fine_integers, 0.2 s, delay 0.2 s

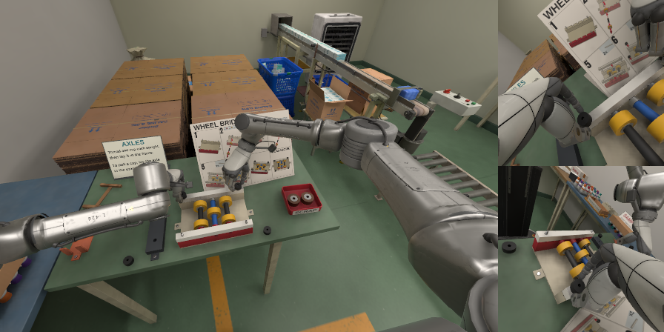R 638 -62 87, 0 0 -100, -56 83 0, 19, tips 15 26 134, 16 75 135, 7 47 80, -11 43 72. L 630 146 87, 0 0 -100, -100 5 0, 18, tips 15 -27 134, 16 -75 135, 7 -47 80, -11 -43 72. Base. Camera 139 -14 665, 71 -13 -69, -18 -98 0
63771,-6165,8694,9264,-30014,11,1890,1459,2625,13393,1617,7522,13541,717,4749,8044,-1052,4348,7152,63025,14649,8650,-21607,22796,-27,1810,1468,-2665,13362,1624,-7514,13540,719,-4678,8033,-1057,-4330,7169,0,0,0

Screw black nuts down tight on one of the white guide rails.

63809,-6265,8685,15055,-27571,-16,1298,1559,3025,13393,1616,7024,13545,713,4745,8050,-1048,4348,7073,63013,14537,8642,-21610,22798,-32,1337,1468,-2965,13462,1624,-7013,13540,713,-4676,8041,-1057,-4314,7091,-6,-7,0
